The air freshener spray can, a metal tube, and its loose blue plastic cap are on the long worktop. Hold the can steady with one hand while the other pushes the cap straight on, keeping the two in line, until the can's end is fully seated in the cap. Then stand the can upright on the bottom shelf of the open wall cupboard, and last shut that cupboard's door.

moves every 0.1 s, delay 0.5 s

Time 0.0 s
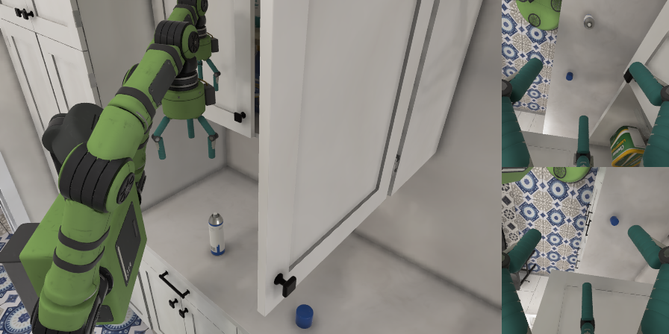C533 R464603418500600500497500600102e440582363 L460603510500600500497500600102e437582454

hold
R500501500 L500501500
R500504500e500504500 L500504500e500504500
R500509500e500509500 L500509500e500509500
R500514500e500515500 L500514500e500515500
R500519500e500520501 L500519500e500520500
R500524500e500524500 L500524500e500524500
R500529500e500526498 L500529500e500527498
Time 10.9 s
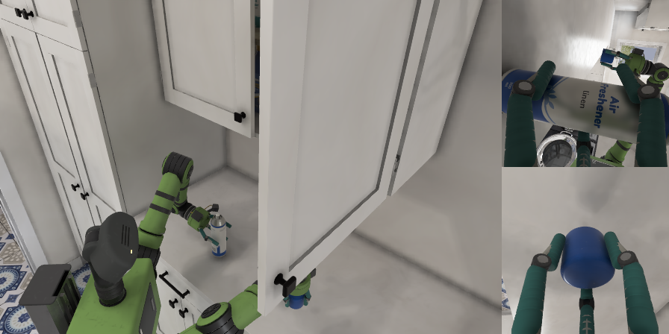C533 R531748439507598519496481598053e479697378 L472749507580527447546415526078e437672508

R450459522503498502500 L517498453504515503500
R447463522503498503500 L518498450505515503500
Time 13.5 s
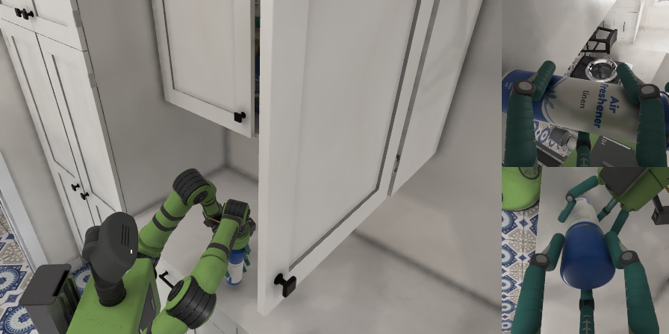C533 R485722460496596529492471595055e464675378 L487747465543545422558420486078e454664470

R500501499
R500495498
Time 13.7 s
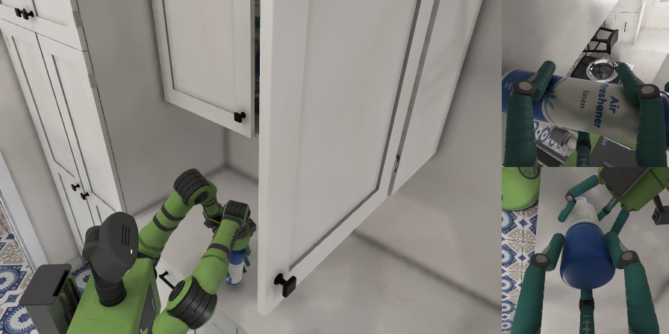C533 R485723461497596529492471595055e464676378 L488748465543545422559420486078e454665470

R500492497
R500493498
hold
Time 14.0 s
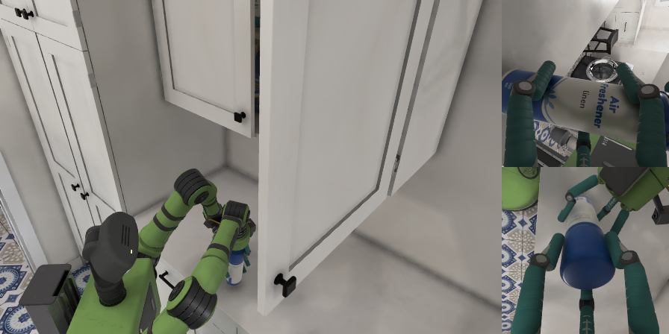C533 R485723461497596529492471595055e464676378 L487748465543545422559420486078e454665470

hold
R500498499
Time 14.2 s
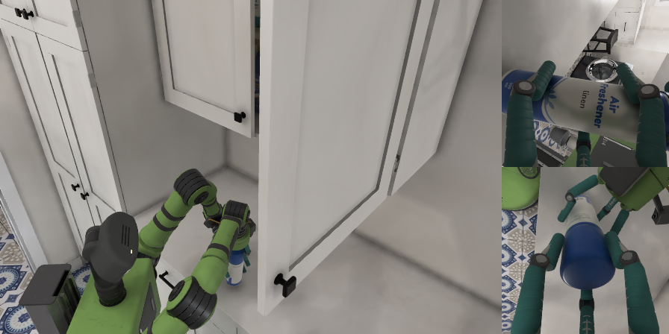C533 R485723461497596529492471595055e464675378 L488748465543545422559420486078e454665470

hold
hold
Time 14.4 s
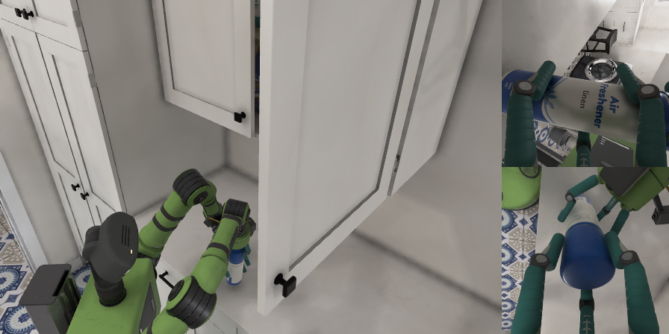C533 R485721460497596528492472596055e464675379 L488746464543545421559420487078e453664469

R500498499500499502522
hold
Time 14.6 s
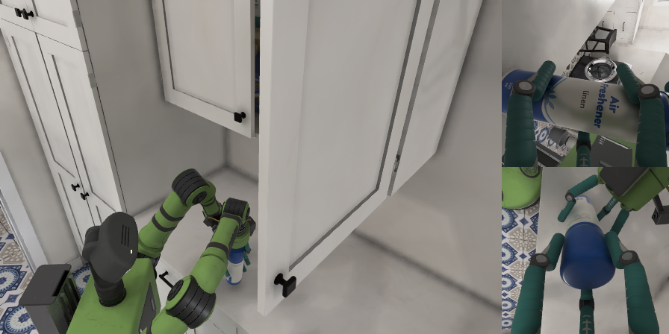C533 R485721460497596528492472596055e464675379 L488746464543544421559420487078e453664469

hold
hold
R499496499500500500500
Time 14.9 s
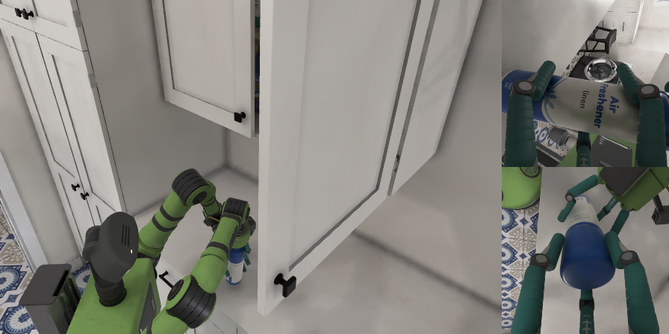C533 R485721460497596528492472596055e464675379 L488746464543544421559420487078e453664469

R500489497
R501478494
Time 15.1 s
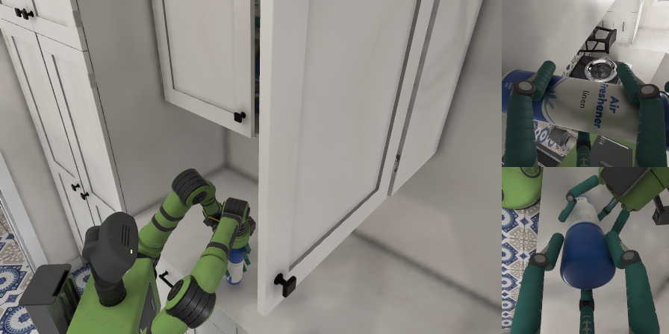C533 R485721460497596528492472596064e464675379 L488746464543544421558419486078e453664469

R502466492e491492502
R502465490502501501500e492491498 L499496502500499500500
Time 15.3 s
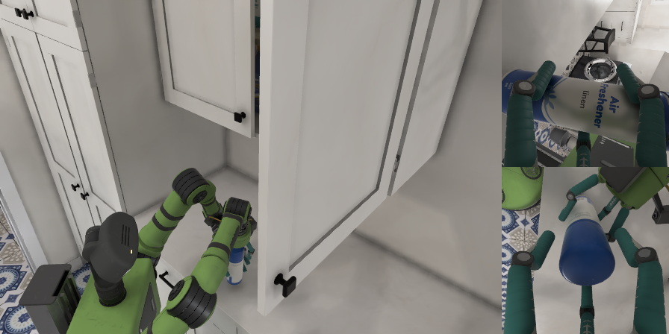C533 R485720460496596528492472596077e464676379 L488746464543543421557419487078e453664470

R502472490504502502500 L497490506500497500500
R503481489508503504500 L494480512499493499500
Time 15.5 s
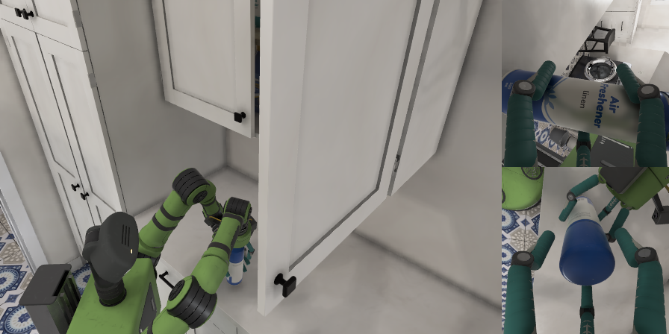C533 R485720460495596528491472596077e464676379 L488746464543543421557419487078e453664470

R505483485513504506500 L491469518499489499500
R508484481516506509500 L490458524499486499500e478485481
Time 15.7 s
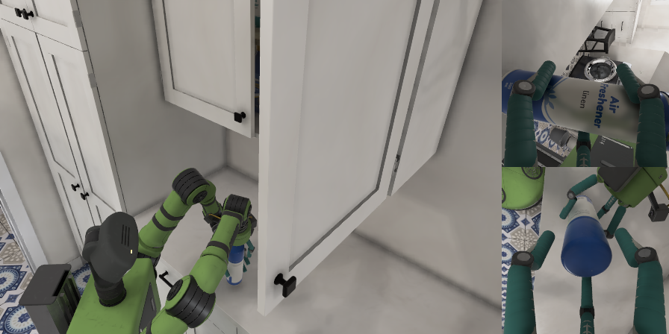C533 R485716459496596528492472596077e464675379 L488746464543543421557419487078e453664470

R510485477519507510500 L490449528499484499500e476485475
R512488475519507511500 L492443530499484499500e473485474
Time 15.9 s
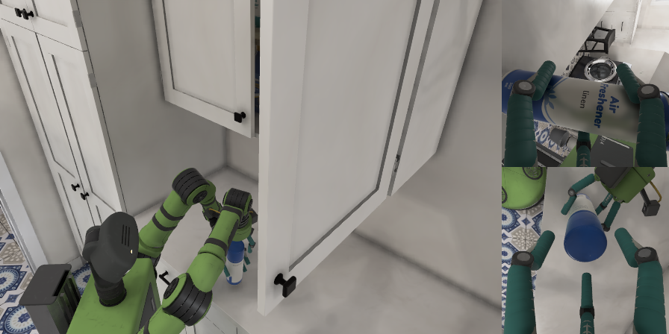C533 R486710457495596529492471595077e462673379 L488745465544543421557419487078e453664470

R514493475519506510500 L494439531499483499500e468485478
R515496476517506510500 L496437533499483499500e468487479
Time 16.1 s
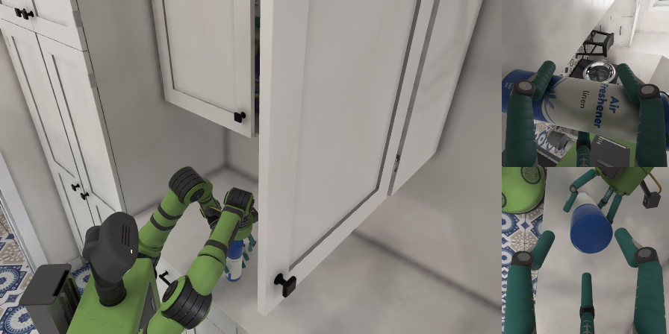C533 R486707456494594534495466594077e462672376 L486742467547543423557419490078e451663469

R515500476516506510500 L498436533499483499500
R516502476515506510500 L500436532499484499500
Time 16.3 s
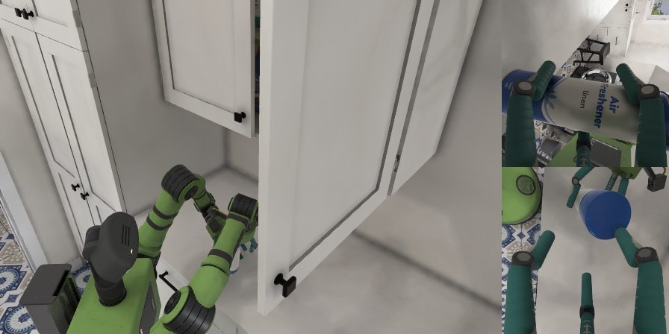C533 R488704452490590543500457590077e464672369 L485735471554542427558418495078e446660468

R517505475515505509500 L502436530499484498500
R518506475515505509500 L504436529499484498500
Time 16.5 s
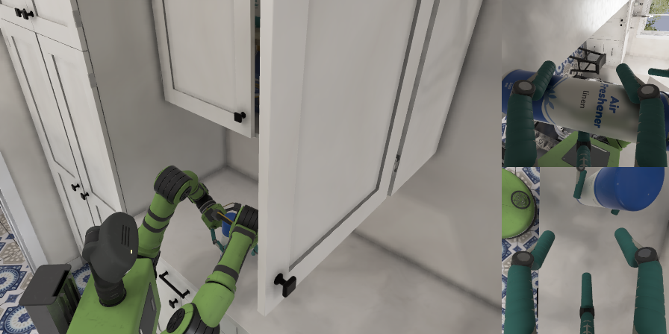C533 R489702449488585551505449586077e467673359 L484728475559542431557418500078e442657463

R519507475514505509500 L505435528499484498500e486497489
R520508475514505509486 L507435527498484499500e488498492
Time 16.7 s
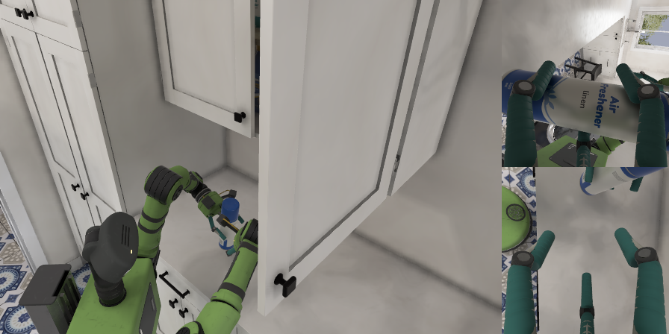C533 R492701444485577562513439578077e470676351 L483714482568541439557418507078e437655459

R521508474513505509500 L508434526498484499500e491498494
R522508474514505509469 L510434525499483498500e496500496
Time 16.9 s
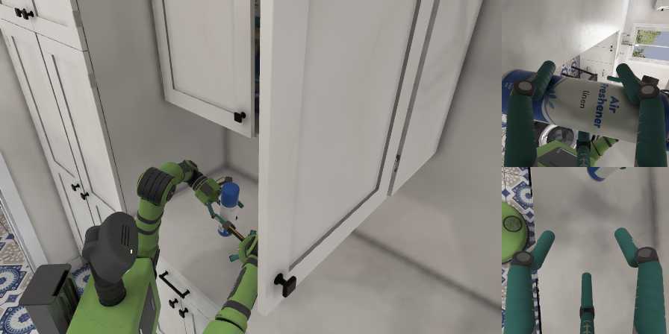C533 R495702440483570570519433572077e472680343 L483704488573541445556418513078e433654456

R523507473514505509500 L512434523499483498500e499500497
R524507473514505510474 L515434521499482498500e507502498
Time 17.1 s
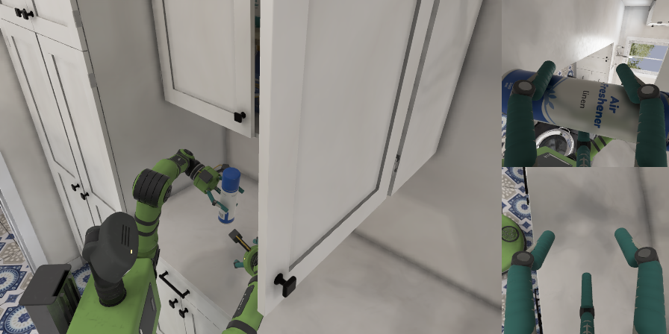C533 R498703437482564575523429567077e473684336 L483695492577540450554417517078e430653453

R525505471514505510500 L517434518499481498500e514503500
R527502471515505511472 L519434515499481498500
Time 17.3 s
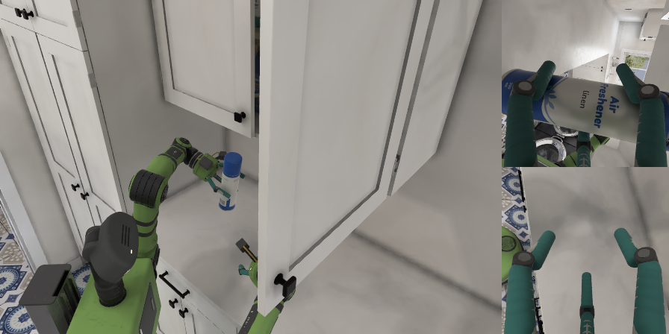C533 R502704431481555581531424558071e474689330 L485682497582539459551418524078e428653452

R528498469516505511500 L521434511499480498500e517505503
R529493468517506512485 L524435506498479498500e519506503
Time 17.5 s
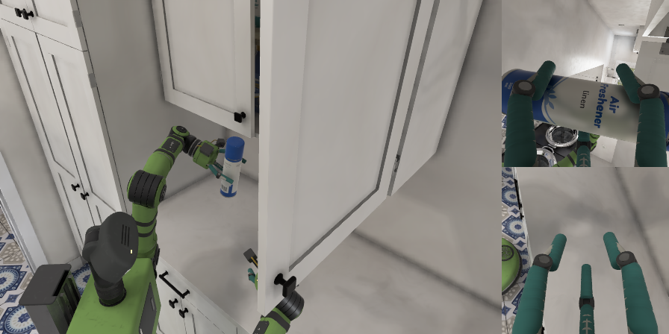C533 R505706427480547586536422551045e475695325 L486670502586538467548417529078e427652451

R530487467518506513500 L526439501498478498500e518506503
R531480468519506514500 L528445494499478497500
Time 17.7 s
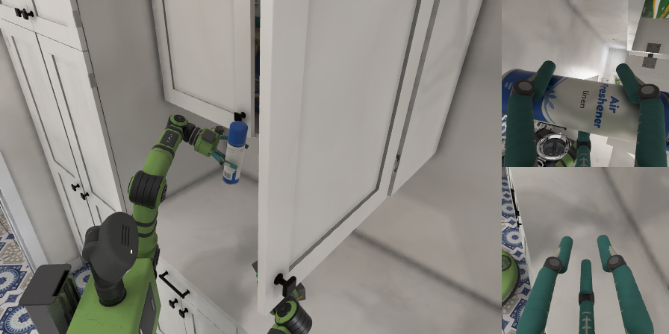C533 R510707422481538590542420543026e475700321 L489659505589538476544417535078e427653451

R530473469519506514500 L529451487499479497500
R528467471519506513500e500509498 L528459481499480497500
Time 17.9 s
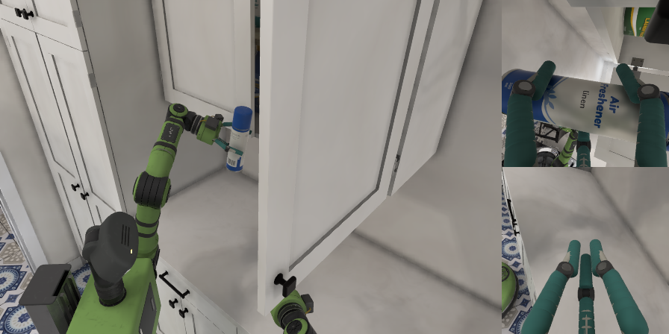C533 R513707418481531593547420537014e475705317 L491651508591538484541417539078e430653451

R525462473518506512500 L526468477499481498500
R521463478516505511500 L522478477499484498500
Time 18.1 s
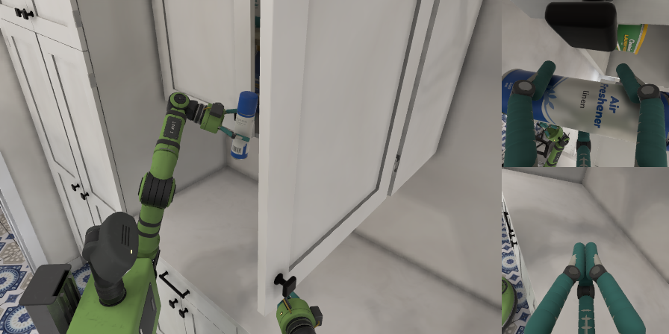C533 R519706412483518597555420525002e475710315 L496637509593537498534418545078e433654452

R515469484512504508500 L517486480500488498500
R510479490508502506500 L511492487500492499500
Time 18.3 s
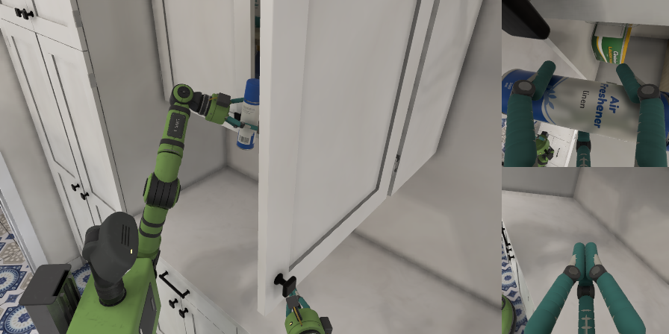C533 R524702406485506599562423514002e475714313 L501628508593536510527418550078e436655453

R504488495 L505496494
hold
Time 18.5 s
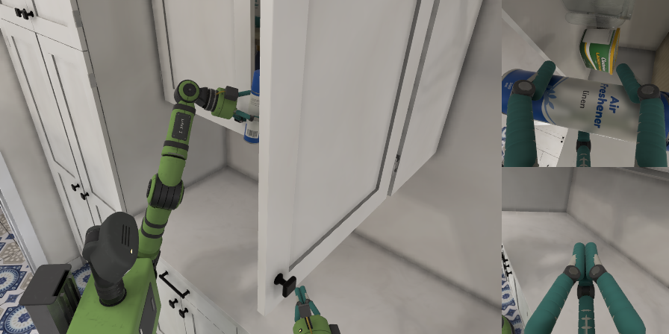C533 R529697401489494599569427503002e475716313 L506621505591535521520418553078e438656453

L499500500
hold
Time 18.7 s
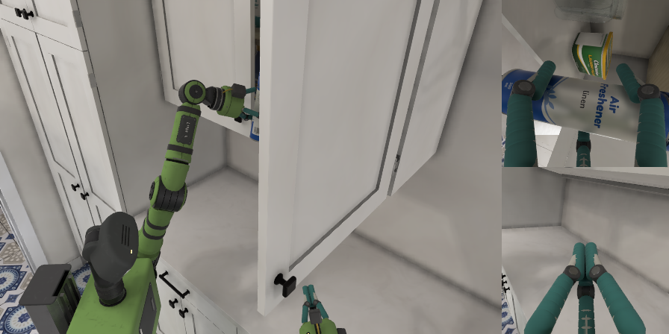C533 R532692398492486599572431496002e475717313 L509618502590535527515418555078e440657452

R500500500
hold
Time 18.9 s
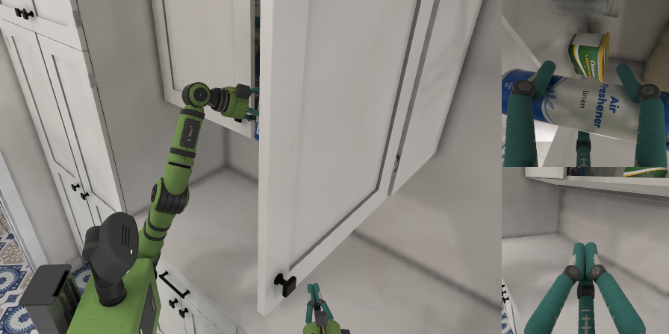C533 R535687395494479598575435491002e475717313 L512617499588534533511417555078e442658451

hold
R502494498502501501500 L507502503500500499500
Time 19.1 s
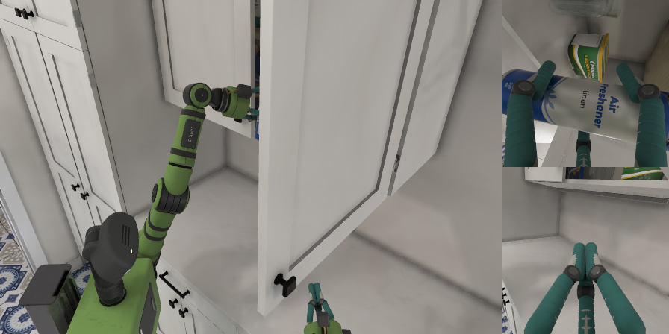C533 R535686395495479598575435490002e475717314 L512617499588534534510418556078e442658451

R504487495504501502500 L515504506500500498500
R508476491507502505500 L529509511501500497500
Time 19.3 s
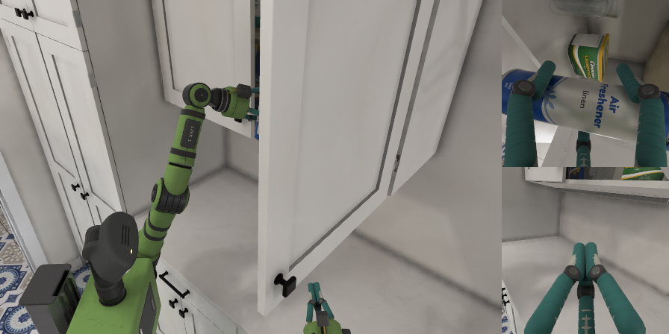C533 R534686395495479598575435490002e475717314 L512617499588534534510418556078e442658450

R511467489509503507500 L540512514501500496500
R514458487512504508500 L548515517501500495500
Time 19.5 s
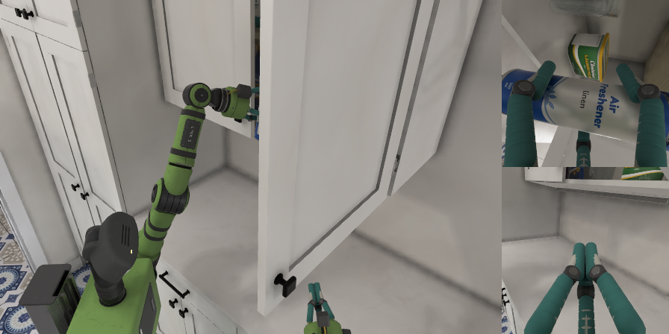C533 R535686395495479598575435490002e476717314 L512617498588534534511418556078e442658450

R514452486513504509500 L551516519502500494500
R514448485514504509500e501487506 L551516519502500494500
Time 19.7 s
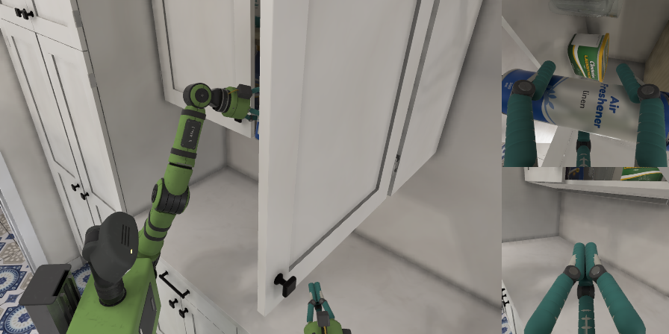C533 R535685395495478597576435489002e476717314 L513617499588534534510417555078e442658450

R512447485514503509500 L549516518502500494500
R511450487512503508500 L542515515501500495500
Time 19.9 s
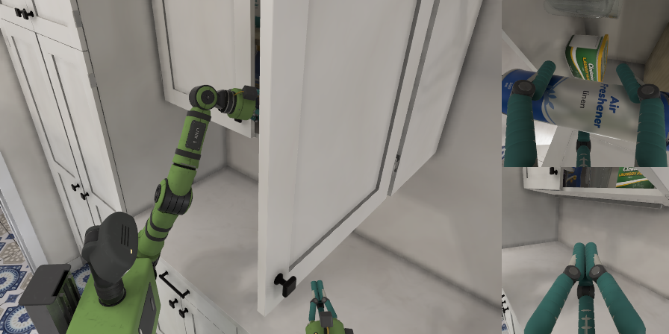C533 R536683394496475597577437487002e476717314 L516618500588532534509417555078e444659451

R509457490511502507500 L533514512501500496500
R506466492508502506500 L522513508
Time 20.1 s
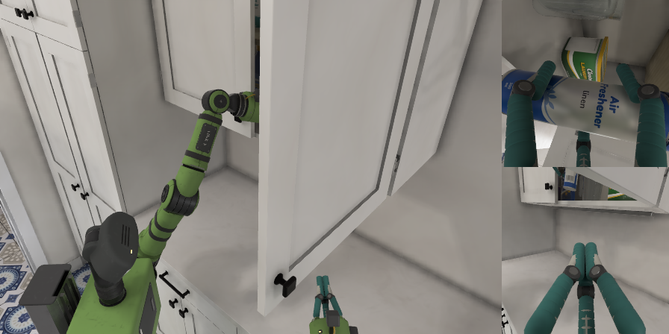C533 R538676392499469595579442482002e476716315 L524620503589530534507417555078e448661453

R504476494506502504500 L513512505
R501486495 L506508502
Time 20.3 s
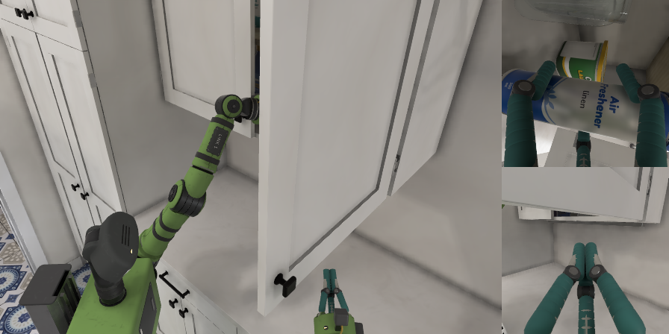C533 R541665389504460591582449474002e476714316 L536624507590526534504416553078e452663455

hold
hold
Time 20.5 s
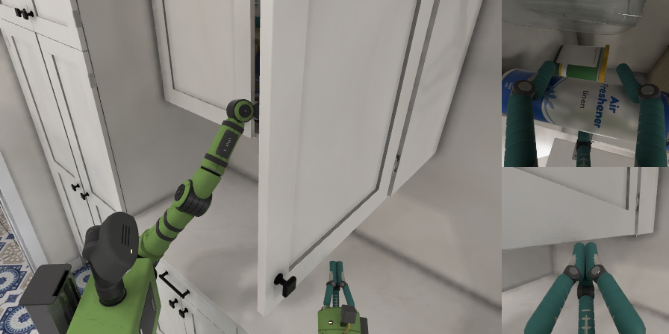C533 R543659387507455589584454470002e477711317 L542626509591524535502415553078e456666458

R501500500
hold
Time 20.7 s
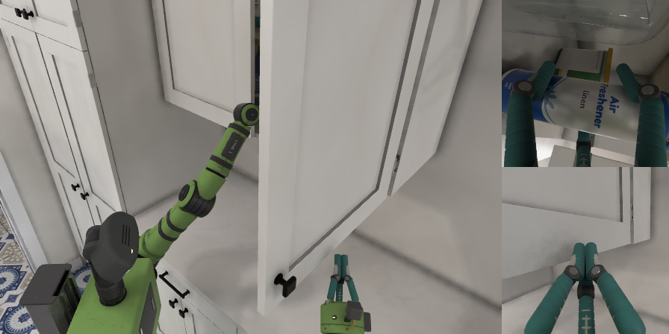C533 R544651386510450586585460466002e477709319 L547629511591522535500415553078e458667459

hold
L501503499500500501519
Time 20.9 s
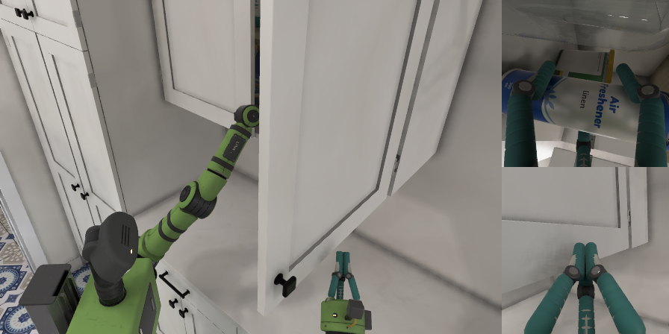C533 R544649385511449585585461465002e477708319 L548630512591521535499415553078e459668459

hold
hold
hold
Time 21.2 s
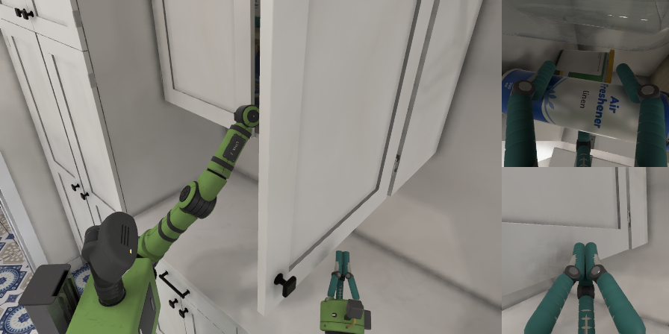C533 R544648385512448585585461465002e477708319 L548630512591521535499415553078e459668459

L495498499
L488494496
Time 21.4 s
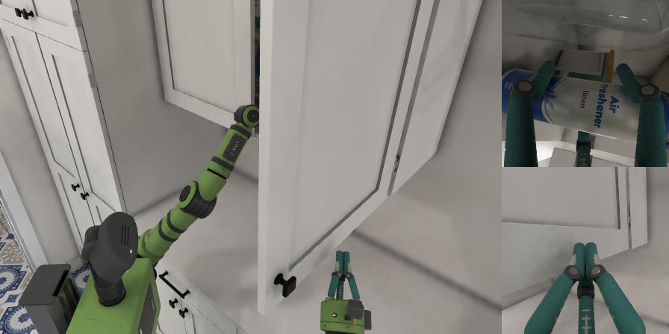C533 R544648385512448585585461465002e477708319 L548630512591521535499415553078e459668459

R497500503 L475487491
R491500507 L462480484
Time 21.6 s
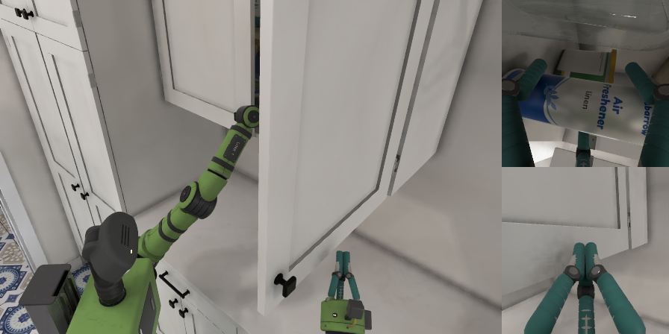C533 R545649385512448585585461465002e477708319 L548631511591522535500415553098e459668459

R483500512 L449478480500502503500
R476500518499501500500 L441481476499505507500
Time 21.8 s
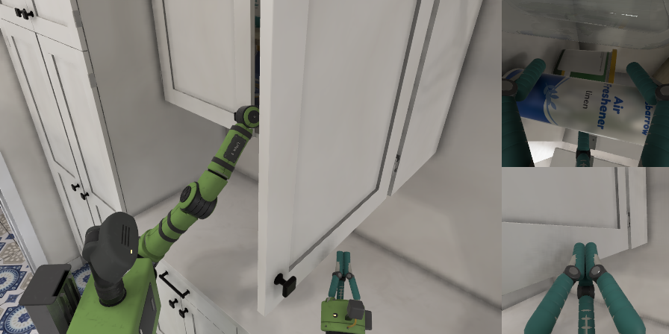C533 R545649385512448585585461465002e477708319 L548631511591522535500415553097e459668459

R470500527498503501500 L435490479497509511500
R465500536497505500500e489500483 L433501485496513514500
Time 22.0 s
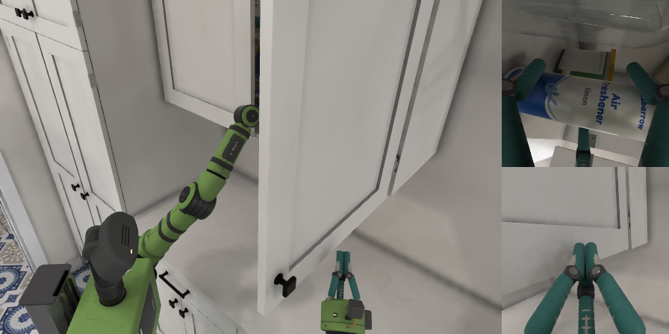C533 R545649385512448585585461465002e477708319 L546630511591522535500415553097e459668458

R458499548496504499500 L432514496496516513500
R458499554495505499500 L433525508496519511500
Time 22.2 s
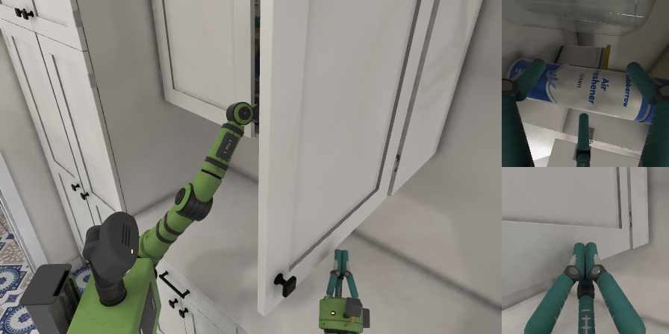C533 R543649386512448585585461465002e477708319 L539627508591522535500415553097e457666454

R462499557495505500500 L440537515497520507500
R468500557495505500500 L449545518498519504500
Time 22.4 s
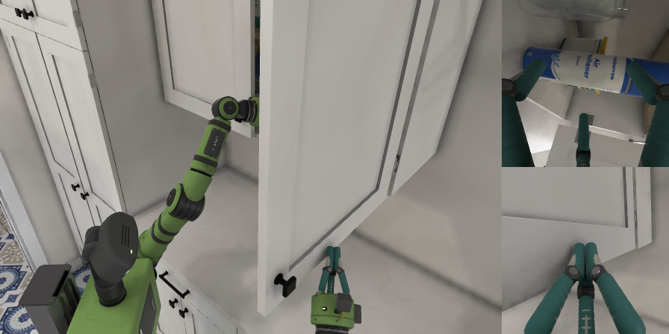C533 R540649388512448585585461465002e476710316 L532624505591524533504415553097e452664451

R475501557496506500500 L457551519498517501500e482493502
R480501558496506500500 L463555520499515498500
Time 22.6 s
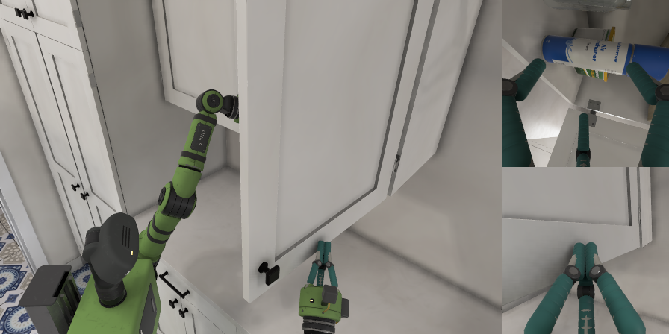C533 R534649394516450585584462461002e474710313 L518623500591534524516417554097e446660450

R483500560496506500500 L467558520499512495500
R487500562496506500500 L470561519499509493500
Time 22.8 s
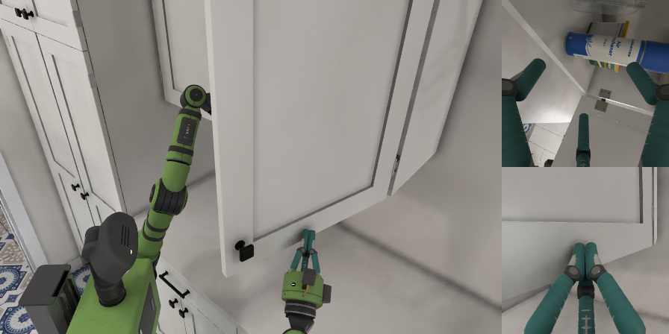C533 R527648404519452586582460460002e473710312 L506628502591539514527420553097e441658450

R491500564496506500500 L474562517500505491500
R496500564496507501500 L477560513500502490500
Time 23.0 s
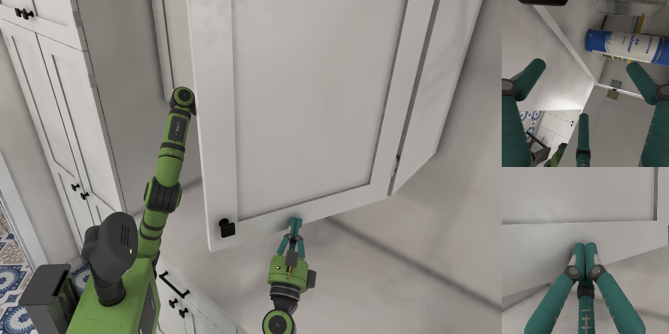C533 R522648414522454586581460458002e474708314 L498635506591540503534420550097e438656450

R501500563496507501500e509483553 L482552508500500490500
R506500562496506501500 L487540504500499492500
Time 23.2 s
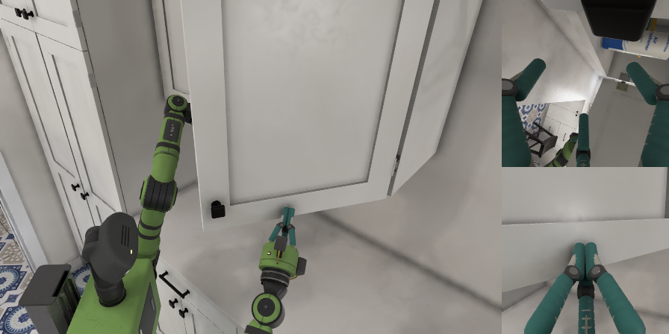C533 R519648423525456586580459456002e476707318 L491645509592539495536420548097e435655450

R512501561496506500500 L492527501500499495500e497498501
R516501560496506500500
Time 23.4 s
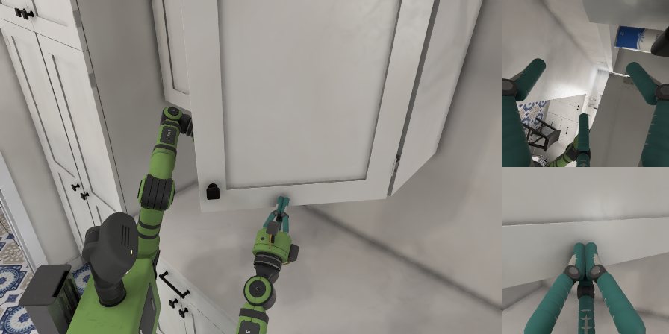C533 R517648431527458586578458455002e478704324 L488652511593535491535419547097e433654450

R519501556496506500500
R521501550496506501500
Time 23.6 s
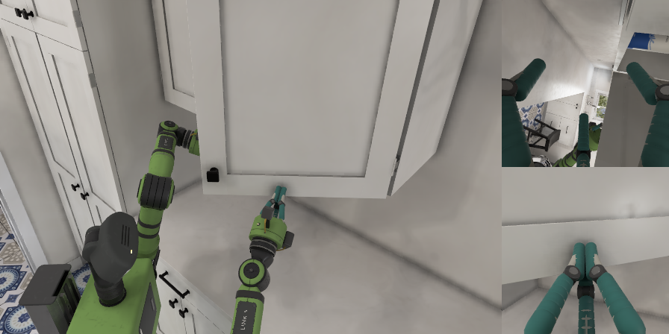C533 R516648442531460586577457452002e480701332 L484663514595529489531417546097e433654451

R521500543497505501500
R521499534497505501500 L500500500
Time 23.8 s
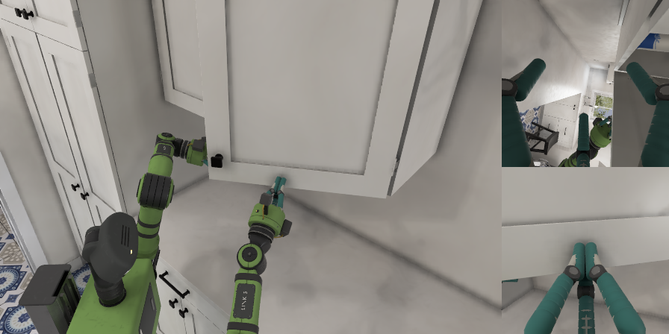C533 R517648452534462586575456450002e482698341 L481671515597523489526415547097e433654451

R519499527498504500500
R517499521498503500500
